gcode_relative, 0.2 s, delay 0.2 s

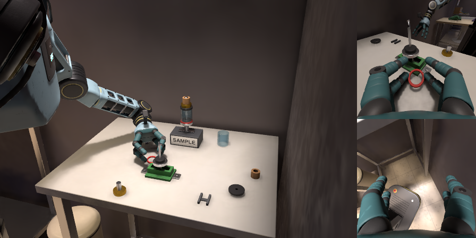R 280 -192 818, 49 38 -78, 46 -88 -14, 112, tips 19 -66 131, 19 66 131, -19 66 131, -19 -66 131. L 356 245 902, -12 -95 -29, -99 12 0, 32, tips 19 24 131, 19 -24 131, -19 -24 131, -19 24 131. Base. Camera 139 -546 1401, 34 84 -42, 93 -38 -2

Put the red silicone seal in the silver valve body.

T2 G91 G1 X-0.6 Y-0.4 Z-3.4 A0.0 B0.0 C0.0 S43.6
T2 M100 (thumb) 0.0 6.4 0.0
T2 M100 (index) 0.0 -6.3 0.4
T2 M100 (middle) 0.0 -6.9 0.0
T2 M100 (ring) 0.0 8.0 0.0
